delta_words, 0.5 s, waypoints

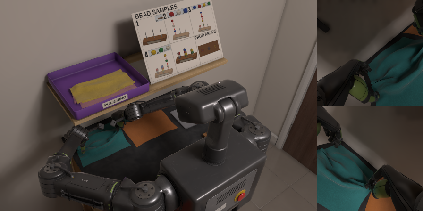R -179 1066 1066, -6 100 5, -65 -8 76, 0, tips 12 53 118, 21 44 123, 3 58 125, -13 47 122, -28 50 109. L -351 1080 967, -2 100 5, 51 5 -86, 65, tips 15 -8 124, 21 -88 125, 4 -89 125, -12 -88 122, -28 -89 109. Base. Camera 1119, 1 65 76, 100 -2 0

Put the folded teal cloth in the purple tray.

R right 0 tipaway 0t508522487i497482490m501490495r500500500l500500500 L left 2 down 6 away 3 tipnear 1 tipright 1 close 15t500491499i500510500m500508500r499508500l500507500 B500500500
